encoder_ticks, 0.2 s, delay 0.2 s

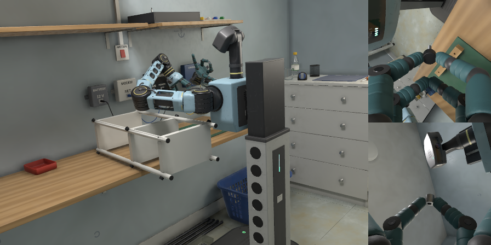R joints 67 38 -49 81 11 104 -28, 377 -160 1198, -78 46 42, -57 -25 -78, 112, tips 18 -92 115, 19 92 115, -19 12 132, -19 -12 132. L joints 93 34 -63 100 -48 104 109, 337 54 1065, -46 -34 -82, 74 37 -57, 12, tips 19 14 130, 19 -14 130, -19 -6 127, -19 5 127. Torso joints 592. Base. Camera -928 1337 1346, 69 -68 -23, -71 -70 -8
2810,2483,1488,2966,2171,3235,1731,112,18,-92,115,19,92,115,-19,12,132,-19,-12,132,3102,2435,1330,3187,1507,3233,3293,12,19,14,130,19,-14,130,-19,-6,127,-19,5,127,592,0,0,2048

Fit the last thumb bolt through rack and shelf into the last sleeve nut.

2706,2574,1637,3077,2175,3219,1420,112,18,-92,115,19,92,115,-19,0,127,-19,-2,128,3102,2434,1330,3187,1507,3234,3293,0,19,2,125,19,4,121,-19,3,123,-19,-4,123,592,0,0,2048
